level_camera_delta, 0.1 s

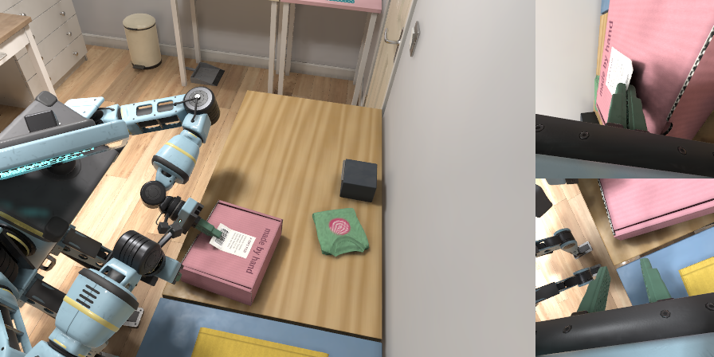R -214 890 541, 11 93 35, 92 4 -39, 41. L -112 943 699, 85 42 -32, -39 91 15, 0. Base. Camera 1813, 3 71 70, 100 -4 0

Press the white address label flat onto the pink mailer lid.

R509500500499507501496 L500501500500500500503 B500500500
